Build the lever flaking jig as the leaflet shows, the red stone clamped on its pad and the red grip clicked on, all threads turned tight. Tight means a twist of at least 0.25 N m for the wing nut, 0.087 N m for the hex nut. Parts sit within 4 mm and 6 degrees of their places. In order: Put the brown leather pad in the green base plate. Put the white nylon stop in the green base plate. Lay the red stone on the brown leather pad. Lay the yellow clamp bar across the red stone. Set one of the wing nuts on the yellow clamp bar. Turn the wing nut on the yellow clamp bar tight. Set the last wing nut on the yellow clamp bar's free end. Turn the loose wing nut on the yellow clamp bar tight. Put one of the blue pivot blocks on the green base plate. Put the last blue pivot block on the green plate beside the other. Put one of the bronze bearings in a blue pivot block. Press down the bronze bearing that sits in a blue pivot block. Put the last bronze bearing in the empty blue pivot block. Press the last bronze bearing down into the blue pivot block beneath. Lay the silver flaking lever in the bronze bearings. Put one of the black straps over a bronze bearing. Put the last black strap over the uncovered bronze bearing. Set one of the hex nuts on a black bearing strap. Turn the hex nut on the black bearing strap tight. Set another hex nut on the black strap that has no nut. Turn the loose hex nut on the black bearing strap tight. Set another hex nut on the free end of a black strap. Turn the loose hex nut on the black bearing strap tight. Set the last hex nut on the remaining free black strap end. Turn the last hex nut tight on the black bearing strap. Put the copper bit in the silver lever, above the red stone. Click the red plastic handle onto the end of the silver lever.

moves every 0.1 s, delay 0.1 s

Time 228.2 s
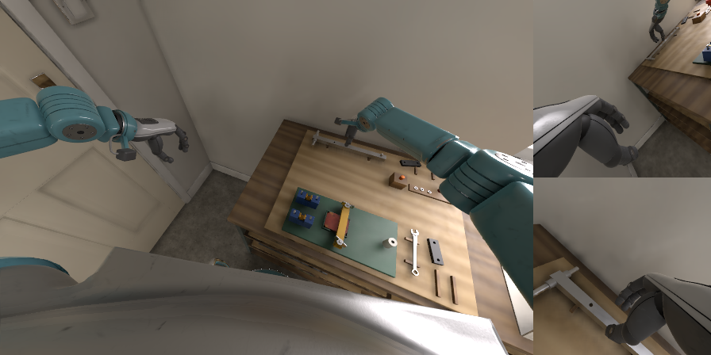C558 R581633377500600500539500592036t515521625i524572625m507572625e590566286 L436599332500600500451500413033t515477624i523430626m507429626e369539264

R499517501
R500515500
R500512500
hold
R500502500
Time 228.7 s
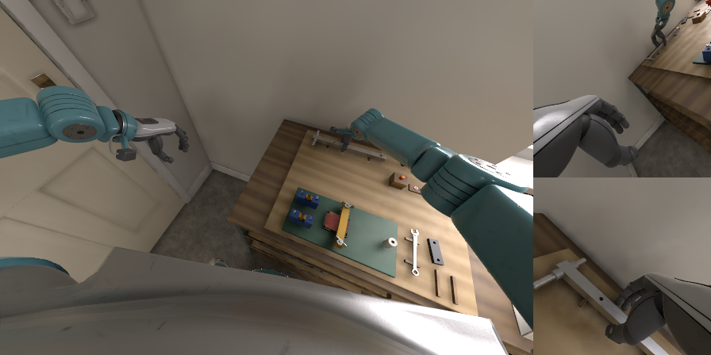C558 R581640378501600500539500592036t515521625i524572625m507572625e585569287 L436599332500600500451500413033t515477624i523430626m507429626e369539264

hold
Rt500506500i500496500m500495500
hold
Rt500506500i500496500m500495500
Rt500505500i500496500m500495500
Rt500505500i500496500m500495500
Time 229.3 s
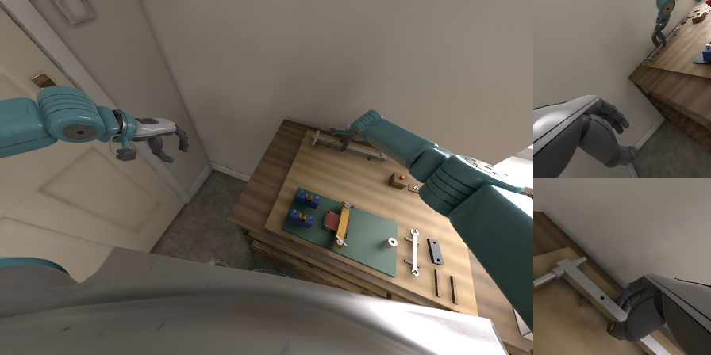C558 R581640378501600500539500592026t516527625i524568625m507568625e585569287 L436599332500600500451500413033t515477624i523430626m507429626e369539264

Rt499505500i500496500m500495500
Rt499505500i500495500m500499500
Rt500500499i500495500
Rt500506498i499498499m500496498
Rt502517494i498494497m499490496
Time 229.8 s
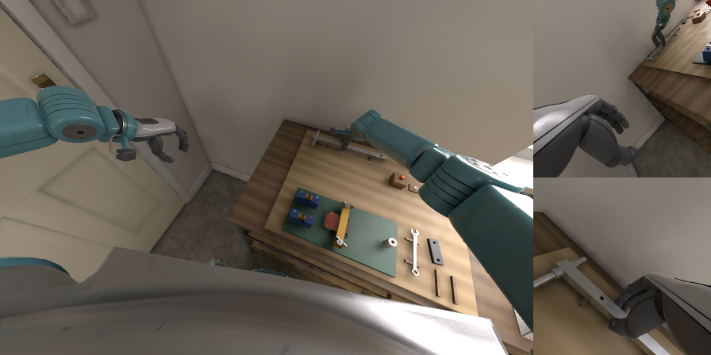C558 R581640378501600500540500592017t515531624i524563625m507563625e585569287 L436599332500600500451500413033t515477624i523430626m507429626e369539264

Rt503528490i498489496m499486495
Rt503530488i498487496m499486494
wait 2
R500496500i498487495m499486493
R500492500
R500484501e510490500
R499475501501500500500
